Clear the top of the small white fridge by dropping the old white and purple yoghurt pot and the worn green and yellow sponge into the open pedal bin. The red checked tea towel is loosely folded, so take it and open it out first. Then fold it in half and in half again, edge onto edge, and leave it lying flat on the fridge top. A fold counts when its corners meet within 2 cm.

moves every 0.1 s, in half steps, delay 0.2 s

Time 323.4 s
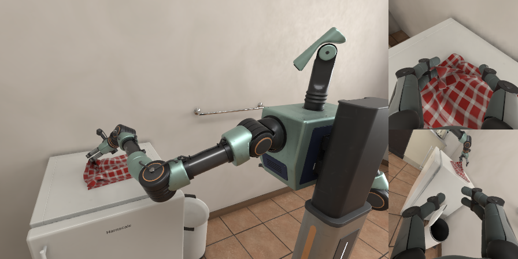C520 R586620482402512487482430569030t500476645i512523647m488523646e689624425 L390614471429560537540491591071t500555646i512467647m488467646e476588384

Lt500489500
Lt500494499i500508499m500508499
Lt500497500i500499500m500500501
Lt500492498i500506499m500505499
Lt500499500i500496500m500496500
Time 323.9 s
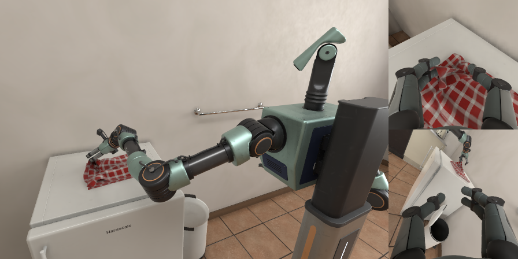C520 R586620482402512487482430569030t500476645i512523647m488523646e689624425 L390614470428559537540491591048t500536645i512470646m488470646e476588384

Lm500497500
hold
hold
L494500506501506497500
L487502514504512495500
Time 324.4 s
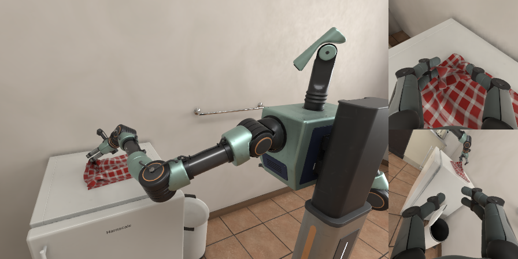C520 R586620482402512487482430569030t500476645i512523647m488523646e689624425 L390614470429559537540491591049t500534645i512467646m488467646e476588384

L482504517508516494500
L479504516508514494500
L479506516507514492500
L479510516505514493500
L480514513506514494500
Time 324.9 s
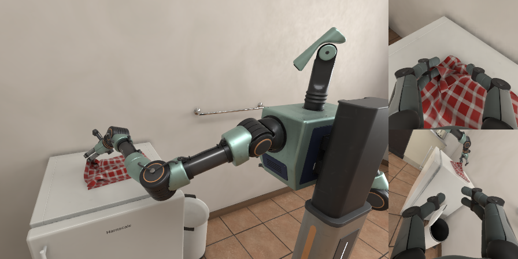C520 R586620482402512487482430569030t500476645i512523647m488523646e689624425 L385616474436561547549484586050t500534645i512467646m488467646e476592390

L478516510506514494500
L479516507506510494500
L483514507504506495500
L485514506503506496500
L488514502
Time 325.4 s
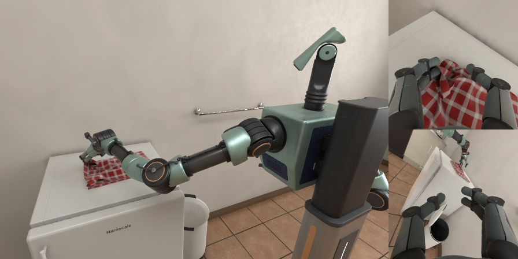C520 R586620482402512487482430569030t500476645i512523647m488523646e689624425 L379620478446562557557477579050t500534645i512467646m488467646e476593400

L494508501502502499500
hold
hold
hold
hold
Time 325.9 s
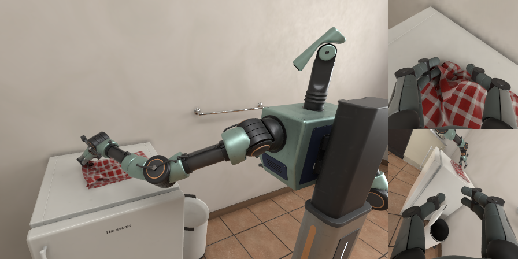C520 R586620482402512487483430569030t500476645i512523647m488523646e689624425 L377623479449562559558475577050t500534645i512467646m488467646e476593404

L501506497499500503500
L499514494497498504500
L497514490497498504500
L493508488497498504500
L489502483497496504500
L485498481497494504500
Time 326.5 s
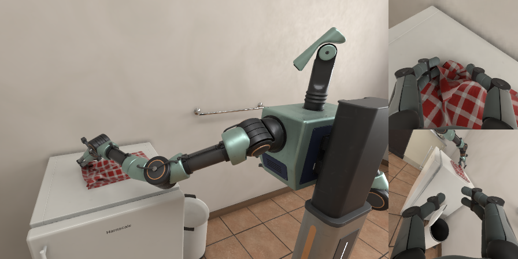C520 R586620482402512487482430569030t500476645i512523647m488523646e689624425 L376626477447562558558477578050t500534645i512467646m488467646e476594404

L484496479496494505500
L489492474497496506500
L500476466494496510500
L512460459491496512500
L523456467489496513500
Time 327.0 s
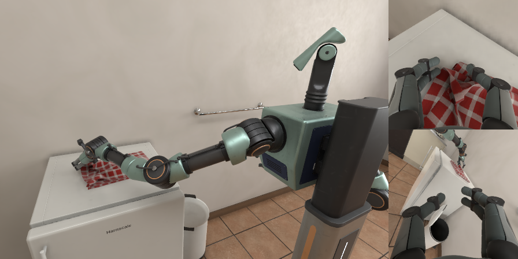C520 R586620482402512487482430569030t500476645i512523647m488523646e689624425 L372626472442561554556482581050t500534645i512467646m488467646e476593400

L530462479491498512500
L537470494491500512500
L542476502491502509500
L530486505494502506500
L512492501499500503500
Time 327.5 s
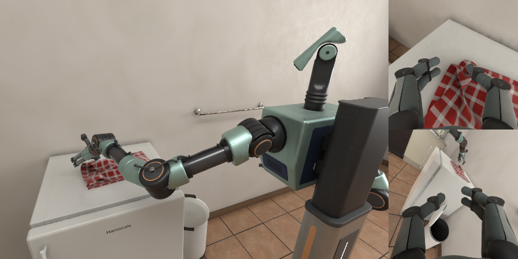C520 R586620482402512487483430569030t500476645i512523647m488523646e689624425 L378617466434559547555496583050t500534645i512467646m488467646e476586384

hold
hold
L511514499497500504500t500497500i500503500m500503500
L521528500493500508500t500492499i500505500m500506499
L521534500491500509500t500497500i500502500m500503500
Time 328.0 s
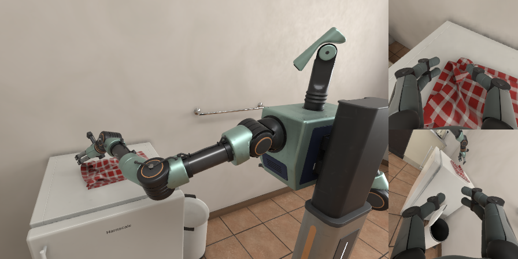C520 R586620482402512487482430569030t500476645i512523647m488523646e689624425 L381616466433558546555498583050t500534645i512467646m488467646e476585382

L514530501493500508500t500491498i500507499m500507499
L510528502496500505500t500502501i500500501m500499501
L505524502
L504518503
L502514504i500499500
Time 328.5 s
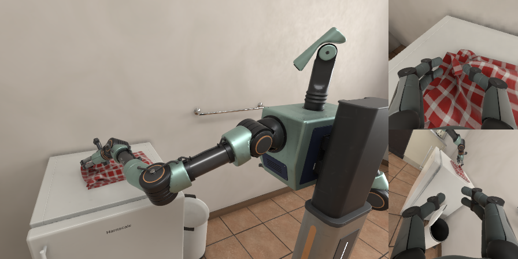C520 R586620482402512487482430569030t500476645i512523647m488523646e689624425 L384625466429556543555506583038t500528645i512472646m488472646e478590382

L502508504
hold
L502496499
hold
hold
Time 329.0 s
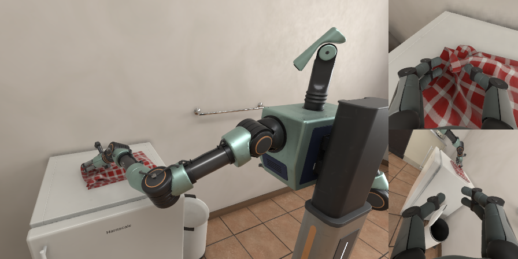C520 R586620482402512487482430569030t500476645i512523647m488523646e689624425 L384628467429556543555506583043t500531646i512470647m488470647e479593383

hold
L501496502t500495500i500505500m500506500
hold
L501496502t500495500i500505500
Lt500494500i500505500m500506500
Lt500495500i500505500m500506500
Lt500495500i500505500m500506500
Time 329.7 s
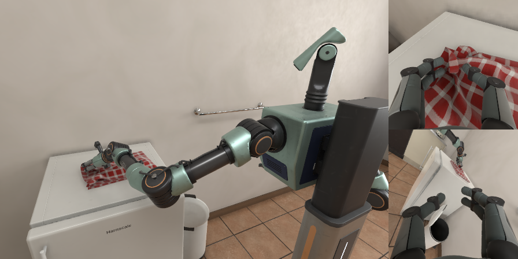C520 R586620482402512487482430569030t500476645i512523647m488523646e689624425 L384628468429556543555506583032t500525646i512476647m488477647e479594384

Lt500495500i500505500m500506500
Lt500495500i500505500m500506500
L503496501t500495500i500505500m500506500
Lt500495500i500505500m500506500
Lt500495500i500505500m500506500
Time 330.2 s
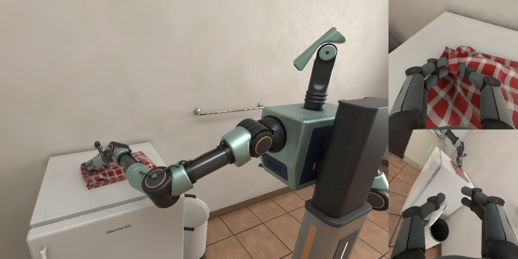C520 R586620482402512487483430569030t500476645i512523647m488523646e689624425 L384628468429556543555506583016t500517646i512483647m488485647e479594384

L502498499t500495500i500505500m500506500
Lt500494500i500506500m500507500
Lt500494500i500506500m500507499
Lt500494500i500506500m500507499
Lt500494499i500506499m500507499
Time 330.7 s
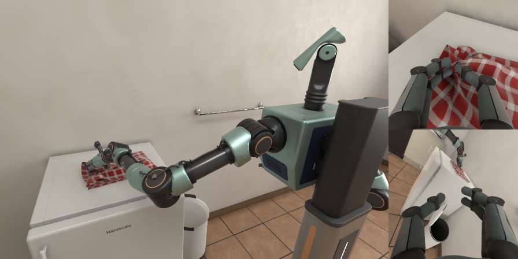C520 R586620482402512487482430569030t500476645i512523647m488523646e689624425 L384628468429556543555506583003t500511646i512489647m488492648e479594384

L500494500t500494500i500506500
L498490501t500494500i500506500
L496484505i500505500
L494482506t500486493i500510495m500512495
L497488504t500474483i500520488m500521488
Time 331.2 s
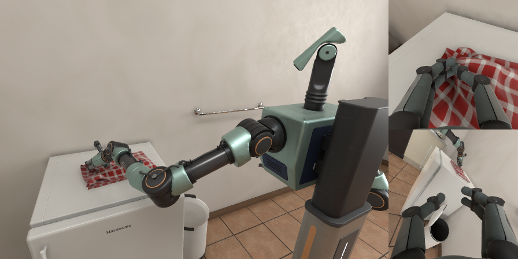C520 R586620482402512487482430569030t500476645i512523647m488523646e689624425 L383627468429556543555506583000t500505647i512496648m488497648e479594385

L501494502t500466475i500527483m500528483
Lt500469476
Lt500472479i500523486m500524485
Lt500479484i500517489m500517488
Lt500482486i500514491m500514490
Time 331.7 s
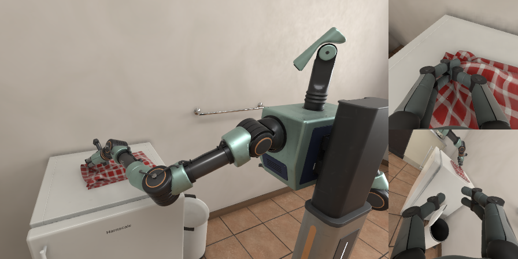C520 R586620482402512487482430569030t500476645i512523647m488523646e689624425 L382626469429556543555506583000t500491639i512507641m488509642e478594387

hold
Lt500485488m500514491
Lt500516507i500489505m500487505
hold
Lt500497498i500505498m500504498
Lt500485490i500515491m500515491
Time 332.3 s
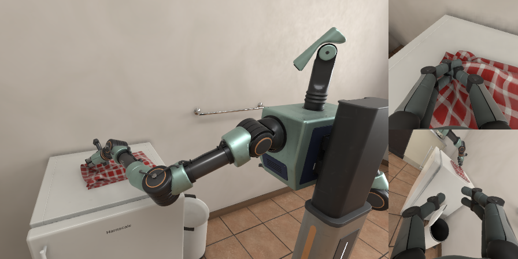C520 R586620482402512487482430569030t500476645i512523647m488523646e689624425 L382626469429556543555506583000t500491639i512505643m488507643e478594387

Lt500483488i500517489m500517489
Lm500515490
hold
Li500514491
Lt500516507i500488505m500487505
hold
Lm500488505
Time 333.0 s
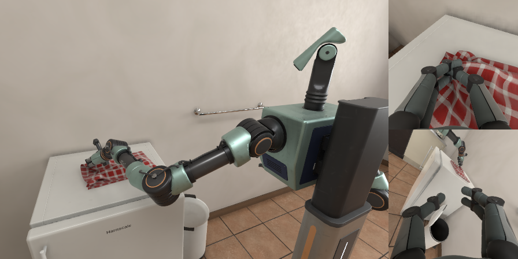C520 R586620482402512487483430569030t500476645i512523647m488523646e689624425 L382626469429556543555506583000t500489639i512508642m488509642e478594387

Lt500494497i500507497m500507497
Lt500484489i500515491m500515491
Lt500482487i500517489m500517489
Lt500484488i500515490m500515490
hold
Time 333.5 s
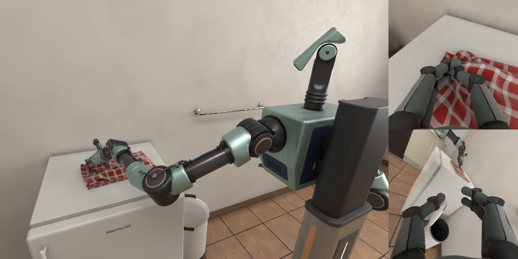C520 R586620482402512487482430569030t500476645i512523647m488523646e689624425 L382626469429556543555506583000t500490638i512507642m488509642e478594387

Lt500485489
L498492501t500516507i500488505m500487505
L492488506
L488484511m500488505
L490482515
L492484511i500491504
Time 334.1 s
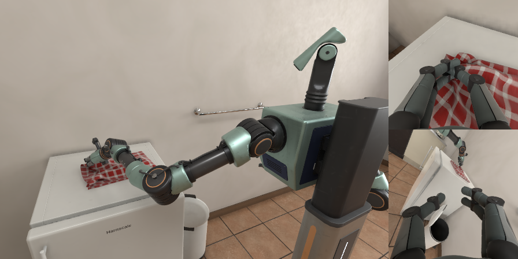C520 R586620482402512487483430569030t500476645i512523647m488523646e689624425 L381625470429556543555506583000t500492639i512504643m488506643e478595388

hold
Lm500490504
Lt500514505
Li500490504
Lm500489505
hold
Li500489505
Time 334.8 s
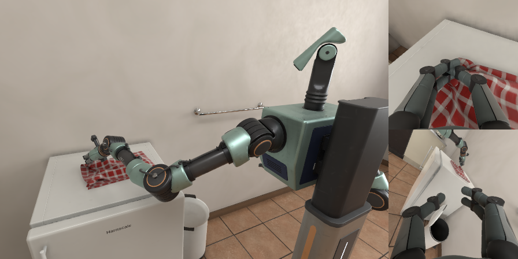C520 R586620482402512487483430569030t500476645i512523647m488523646e689624425 L379623472429556543555506583000t500493638i512505643m488507642e478596393

Lt500514506
Lm500488506
hold
Lt500514505i500488506m500487506
hold
hold
hold
Lt500513505
hold
Lt500514505
hold
Lt500514504i500486506
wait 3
Lt500512504i500486506m500485507
hold
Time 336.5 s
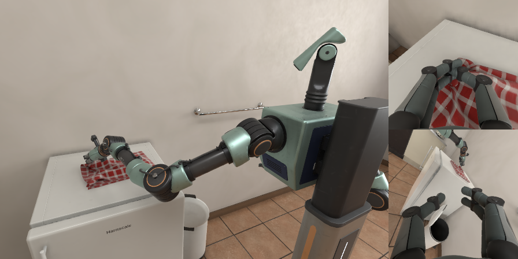C520 R586620482402512487482430569030t500476645i512523647m488523646e689624425 L379623472429556543555506583000t500497636i512508642m488510642e478596393

Lt500511503
L501488488t500513503i500483507m500482507
L500480475t500519504i500476507m500477507
L499482469506500494500t500525505i500474507m500476507
L500490470513500486500t500526505i500476506m500471507
L500496475516500480500i500475508m500471508
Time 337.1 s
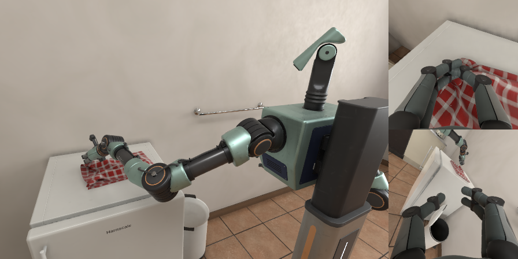C520 R586620482402512487483430569030t500476645i512523647m488523646e689624425 L378620468430557543555505583000t500500634i512507641m488508641e477592388

L500498479516502480500i500474509
L501498486511500487500i500473510m500473510
Lm500473510
Li500472510m500472510
hold
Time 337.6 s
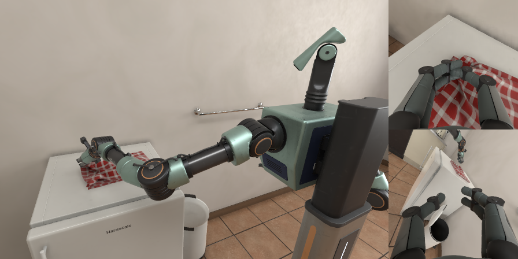C520 R586620482402512487483430569030t500476645i512523647m488523646e689624425 L378620464438560550555488583000t500502633i512508638m488508638e476586383

Lt500515507i500486506m500486506
Lt500519505i500479509m500479509
Lt500528507
Lt500537512i500477511m500479509
Li500477511m500479510
Lt500536512i500478511m500480509
Lt500530505i500476507m500484504
Lt500524503i500475505
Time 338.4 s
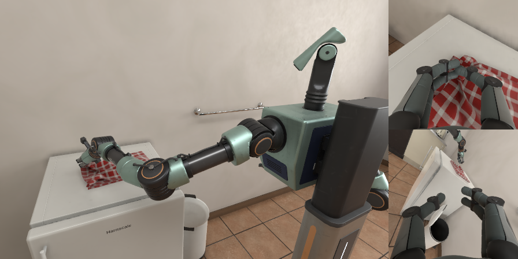C520 R586620482402512487482430569030t500476645i512523647m488523646e689624425 L378621464438560550555488583022t500531643i512491646m488492645e476586383

Lt500521502i500475504m500492501
Lt500514500i500475501
Lt500508500i500475499
Lt500505500i500475497
Lt500505500i500477495
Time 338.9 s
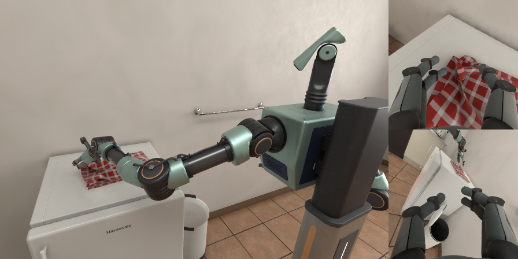C520 R586620482402512487482430569030t500476645i512523647m488523646e689624425 L378621464438560550555488583076t500562647i512458652m488480647e476586383

L502498499t500506500i500483496
L500508504500502500500t500506500i500490497
L501522511498504501500t500507498
L500526513498506501500t500509497
L500520516499506503500t500510496
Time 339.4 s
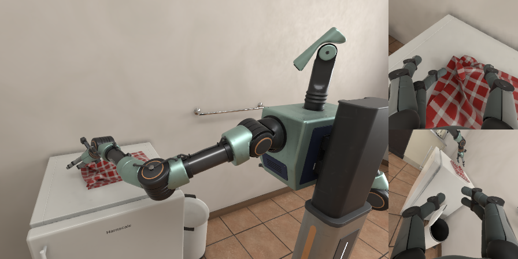C520 R586620482402512487483430569030t500476645i512523647m488523646e689624425 L378621464438560550555488583098t500570647i512431648m488480647e476587384

L502512517t500507498
L505508518t500503499
L509504520
L509500520t500498500
L509498520
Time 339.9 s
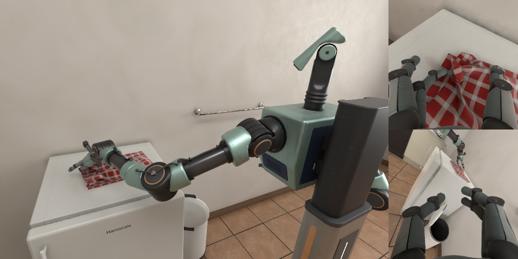C520 R586620482402512487483430569030t500476645i512523647m488523646e689624425 L378627469439560552558489581109t500581643i512430647m488480647e477594391

L509496516
L510496515
L509496513
L507496510
hold
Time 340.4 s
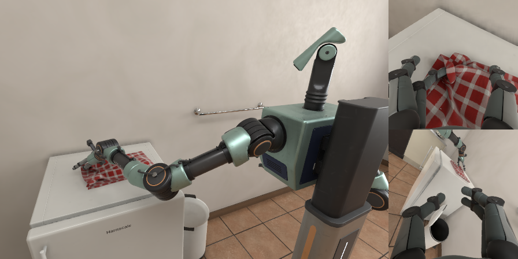C520 R586620482402512487482430569030t500476645i512523647m488523646e689624425 L380627474439560552558489581107t500579643i512430647m488480647e478596394

hold
hold
L506498494
L511498492
L511498492
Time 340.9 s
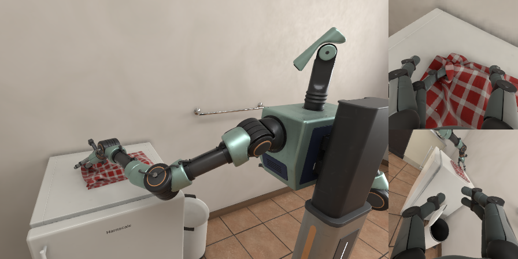C520 R586620482402512487483430569030t500476645i512523647m488523646e689624425 L380628475439560552558489581107t500579643i512430647m488480647e478596394

L510496497
L508498502
L509496509
L512496514
L511494517
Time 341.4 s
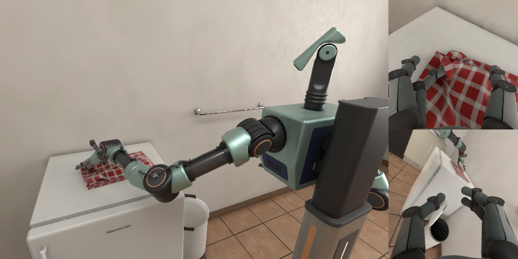C520 R586620482402512487482430569030t500476645i512523647m488523646e689624425 L382628474439560552558490581107t500579643i512430647m488480647e478596392

L507494512
hold
hold
hold
hold
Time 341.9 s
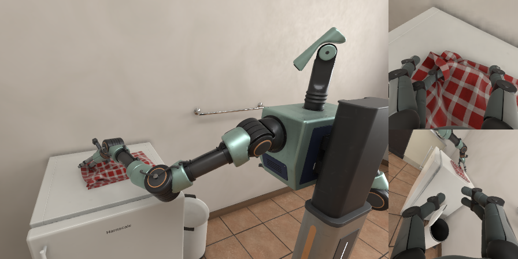C520 R586620482402512487482430569030t500476645i512523647m488523646e689624425 L383627477439560552558489581107t500579643i512430647m488480647e478597394

hold
L501488502500496500500
L498480505502492499500
L496478509502490499500
L494480510502490499500
L491482512502488499500
L488482516501486497500
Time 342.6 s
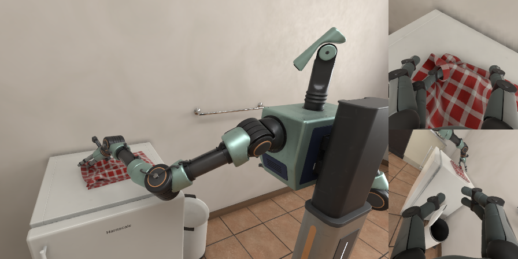C520 R586620482402512487483430569030t500476645i512523647m488523646e689624425 L382625478437560549554488584107t500579643i512430647m488480647e478598397

L485482519502486499500
L485486519502486499500
L491490512
hold
hold
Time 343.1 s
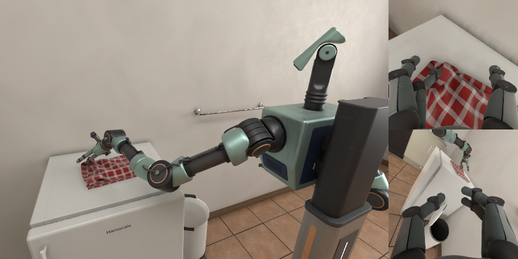C520 R586620482402512487483430569030t500476645i512523647m488523646e689624425 L378621483433561542543486589108t500579643i512430647m488480647e478599408

hold
L494498506498498501500
L489498513498496501500
L486500517499494503500
L487500514499494503500
